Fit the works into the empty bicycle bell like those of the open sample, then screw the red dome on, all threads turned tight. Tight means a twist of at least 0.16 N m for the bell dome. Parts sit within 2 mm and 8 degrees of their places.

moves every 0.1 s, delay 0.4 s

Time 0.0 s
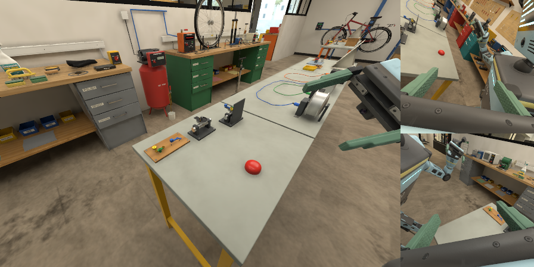C538 R553532304404528496484458589110e637571260 L437531270595523523530461413110e379591235

hold
B500499501
B499497504
B498494507
B498491511
B497489514
B496486518
B495483522
B495480525
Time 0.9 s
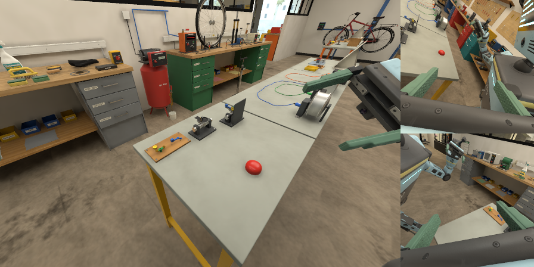C538 R553532304404528496484458589110e637571261 L437531270595523523530461413110e380591234

B494477528
B493475531
B493473534
B493471536
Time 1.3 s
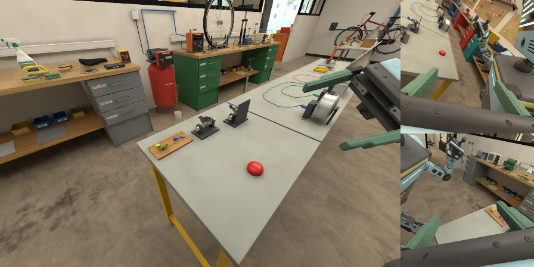C538 R553532304404528496484458589110e638571262 L437531270595523523530461413110e380591234

B492469539
B492467541
B491466543
B491464545
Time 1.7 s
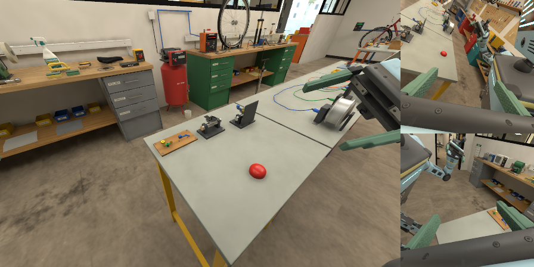C538 R553532304404528496484458589110e638571262 L437531270595523523530461413110e381591233

B491462547
B491461549
B490461549
B490460550
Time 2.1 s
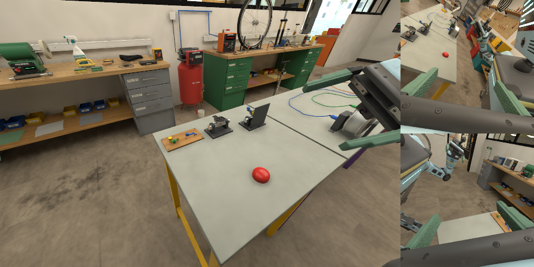C538 R553532304404528496484458589110e638571262 L437531270595523523530461413110e381591233

B490460550
B491460550
B491460550
B490460550
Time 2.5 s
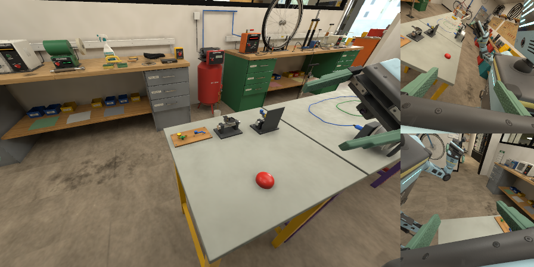C538 R553532304404528496484458589110e638571263 L437531270595523523530461413110e381591232

B490460550
B490461549
B491462548
B491463547
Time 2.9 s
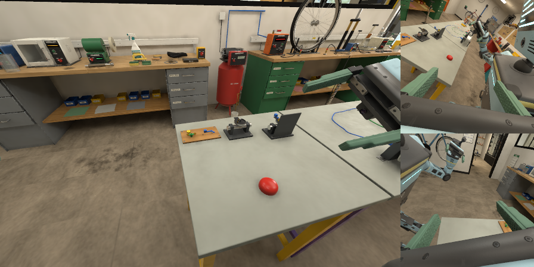C538 R553532304404528496484458589110e638571262 L437531270595523523530461413110e381591232

B491464545
B491465543
B492467541
B492469539
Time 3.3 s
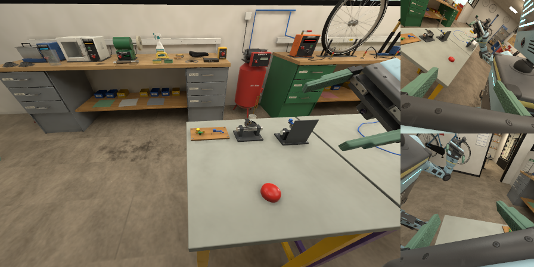C538 R553532304404528496484458589110e638571262 L437531270595523523530461413110e381591233

B493471536
B493473534
B494476530
B494478528
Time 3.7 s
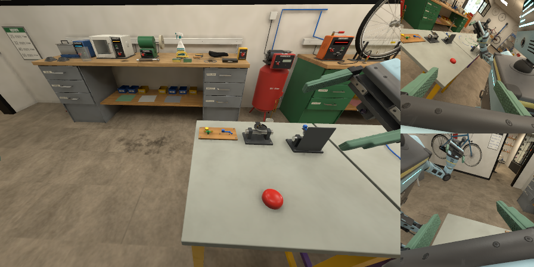C538 R553532304404528496484458589110e637571262 L437531270595523523530461413110e380591233

B495480525
B495483521
B496486517
B497489514
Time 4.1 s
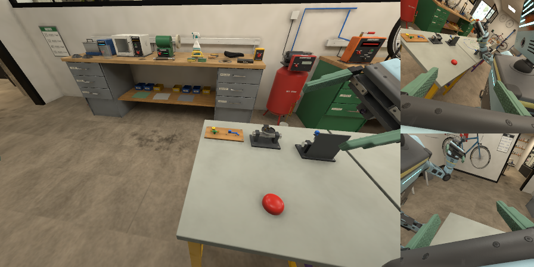C538 R553532304404528496484458589110e637571262 L437531270595523523530461413110e380591234

B498492511
B498495507
B499497504
hold
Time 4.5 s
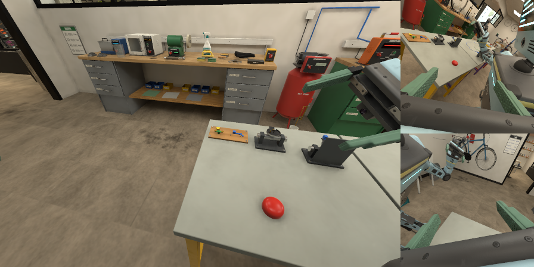C538 R553532304404528496484458589110e637571261 L437531270595523523530461413110e379591234

hold
R499503509499501499460
R498506518499502498460
R497511530498504496460
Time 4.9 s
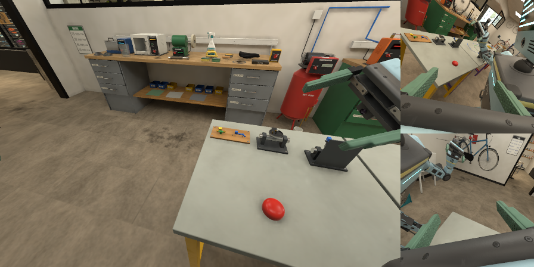C538 R553532304404528496484458589110e637571260 L437531270595523523530461413110e379591235

R496515541497506494460
R496520550496507492460
R496524555496509491471
R497526557495510490500
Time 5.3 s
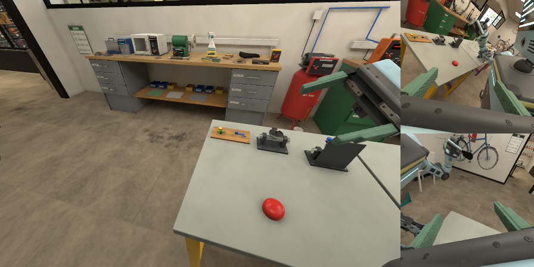C538 R553534309405530497485459590086e636569263 L437531270595523523530461413110e379591235

R497528556494511490500
R497530554493512489500
R496531554492512489500
R496533553491512489500
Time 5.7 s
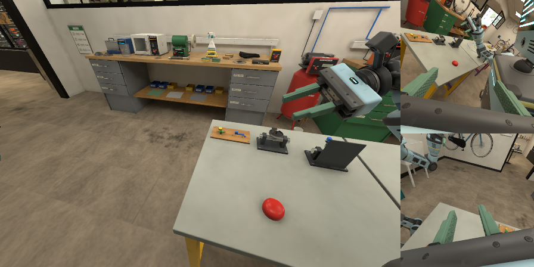C538 R551544331409541505490467594036e628568275 L437531270595523523530461413110e379591235

R495535552491513489500
R493537551491514488500
R490538549490513488500
R486539545490513490500
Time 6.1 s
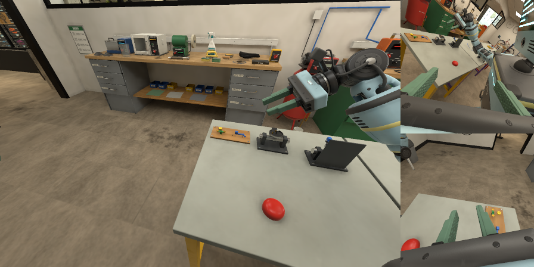C538 R549556354418556513501478598036e617566287 L437531270595523523530461413110e379591235

R484539541490512491500
R487541531492510492500
R491541520494507494500
R497535510497505497500
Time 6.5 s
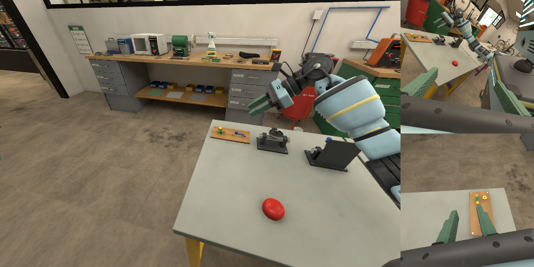C538 R545572375432571517516492598036e602562298 L437531270595523523530461413110e379591235

R499524503
R500513500
hold
hold
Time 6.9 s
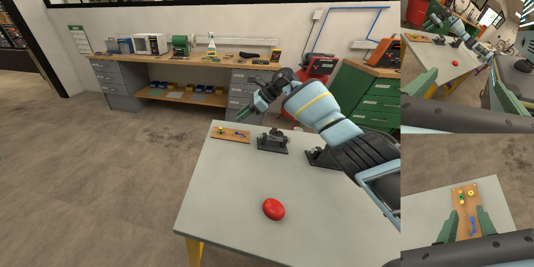C538 R540589386442580516527500596036e590561303 L437531270595523523530461413110e379591235

hold
R501507499500499500486
R502514498
R503520498
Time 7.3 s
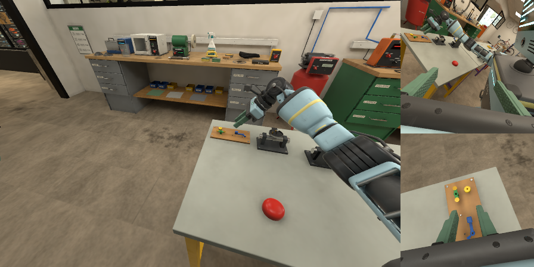C538 R540594386443580517529500596036e590563303 L437531270595523523530461413110e379591235

R502520498
R501518498
R500511500
R500506500
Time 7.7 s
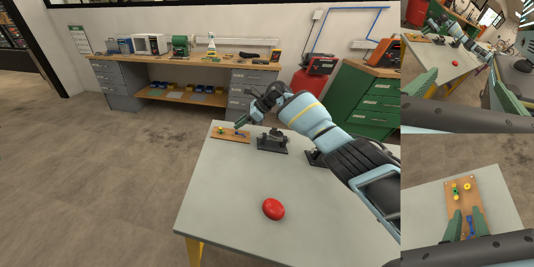C538 R541599386442580517528500596022e591566302 L437531270595523523530461413110e379591235

hold
hold
R501500500500500500487
hold
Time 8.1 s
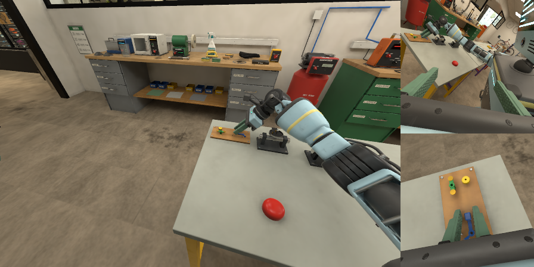C538 R541604385442580517528500596022e591568301 L437531270595523523530461413110e379591235

hold
hold
hold
hold
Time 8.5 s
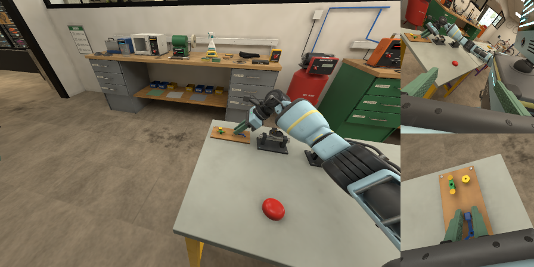C538 R541605385442580517528500596012e591568301 L437531270595523523530461413110e379591235

R500493500
R500486500500501500500
R503477501500507500500
R506473502500515500500
R509472503500522500500
R512474504500526500500
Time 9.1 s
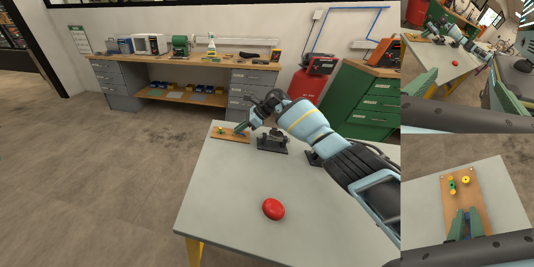C538 R541602385442580517528500596011e591567301 L437531270595523523530461413110e379591235

R515477503499528500500
R517480502499529501500
R520484500500529501500
R523488498500529500500e515500492
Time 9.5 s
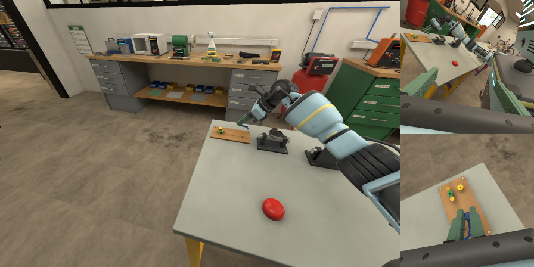C538 R545590387450580533555500583011e600565298 L437531270595523523530461413110e379591235

R526492496499528500500e513501492
R528495495499528500500
R530497494500529500500
R530500492500529500500
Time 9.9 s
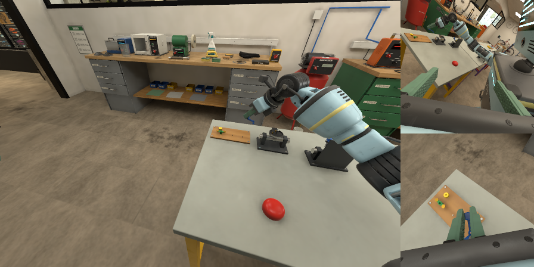C538 R554583387468580551585500553011e607564295 L437531270595523522530461413110e379591235

R531501490499529500500
R533502489499528500500
R532505488500524500500
R529509489500519500500
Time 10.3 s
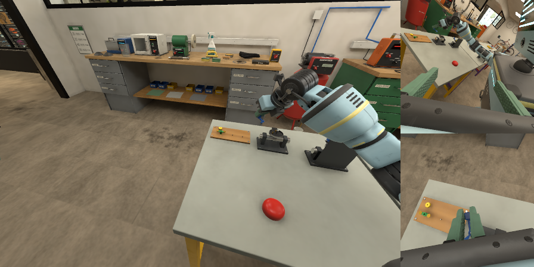C538 R566581384492580560599500513011e612564291 L437531270595523523530461413110e379591235

R517511493499510500500
R506512497
R500509500
R500503500500500500500
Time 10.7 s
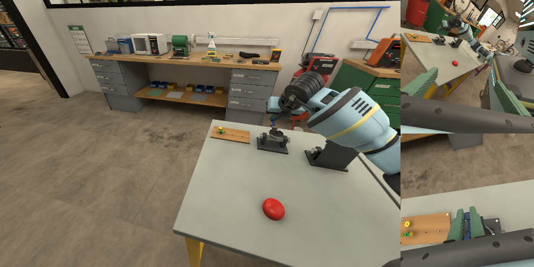C538 R580583379513580559597501478011e617565288 L437531270595523523530461413110e379591235

hold
hold
R499501501
R499502502500499499500
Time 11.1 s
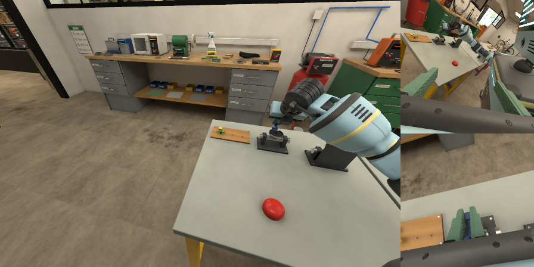C538 R581586379515580558597501475011e617566287 L437531270595523523530461413110e379591235

R500504502
R500505501
R500506500
R500506500
R500505500
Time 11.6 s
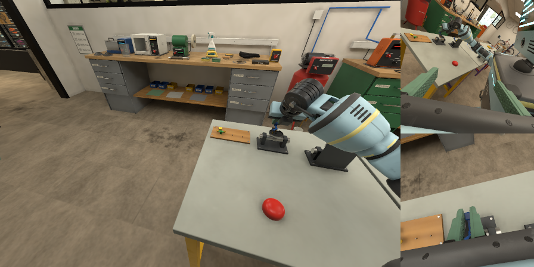C538 R581587379515580558597500476011e617566287 L437531270595523523530461413110e379591235

hold
hold
R500500500500500500508
hold
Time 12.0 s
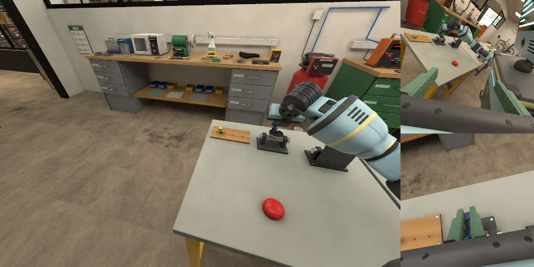C538 R581589379515580558597500476011e617567287 L437531270595523523530461413110e379591235

hold
hold
hold
hold
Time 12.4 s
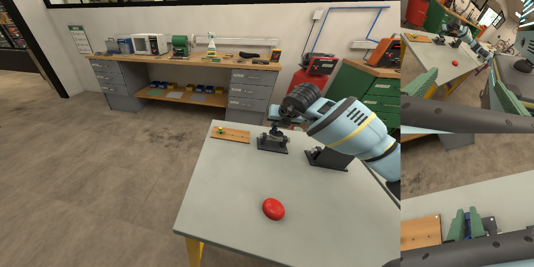C538 R581590379515580558597500476019e617567287 L437531270595523523530461413110e379591235

R500494500
R498488500500500500516
R490485503501499500500
R479486506501497500500
R466493510501493500500
R457501512502490500500
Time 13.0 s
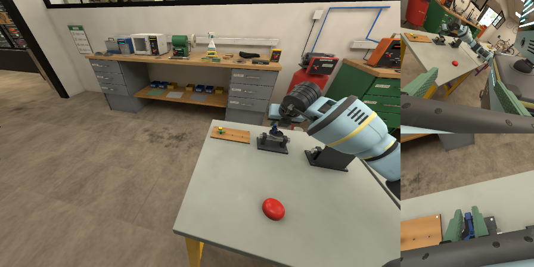C538 R581587379515580558597500476024e617566287 L437531270595523523530461413110e379591235

R453506514503488500500
R452508514503487500500
R453508513503486500500
R453508513504486500500
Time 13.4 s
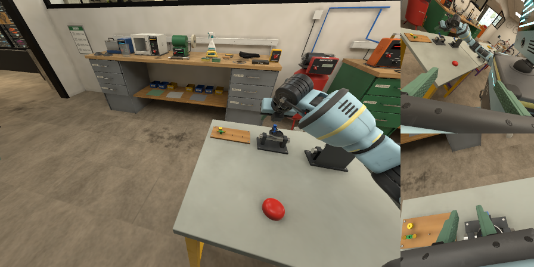C538 R568584383509579561599500485035e609566293 L437531270595523523530461413110e379591235

R454511513504487500500
R454514512503487501500
R459518511502489501500
R464521510502491500500
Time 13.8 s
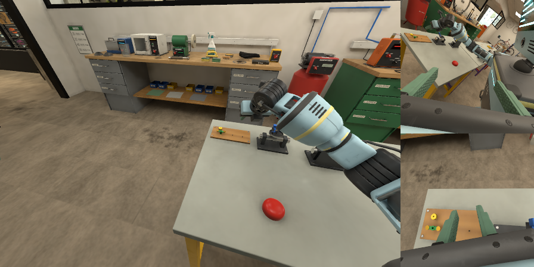C538 R547587389497576565600500505035e599568298 L437531270595523523530461413110e379591235

R473518508502493500500
R483512505
R492506502
hold
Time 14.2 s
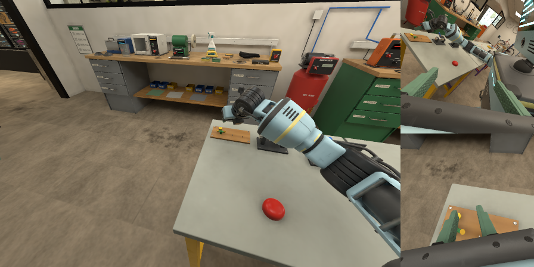C538 R529595394486574566598500521035e588571301 L437531270595523523530461413110e379591235

R500500500500499501500
hold
R500500500500500500500
R500500500500500500492
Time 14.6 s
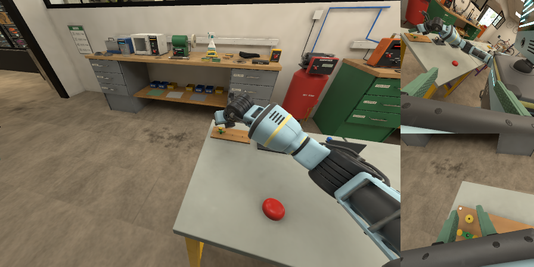C538 R524598395484573566597500524035e584573301 L437531270595523523530461413110e379591235

R500505499500499499500
R500511498
R500513499
R500510500
